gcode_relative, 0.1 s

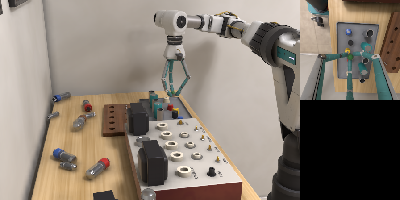R 355 -380 96, 0 0 -100, 91 -42 0, 19, tips 0 -14 198, 14 8 200, -15 8 199. Base. Camera 599 983 570, -10 -93 -34, -99 11 -1

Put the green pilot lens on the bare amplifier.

G91 G1 X1.1 Y23.1 Z3.9 A-0.1 B0.0 C7.9 S3.8
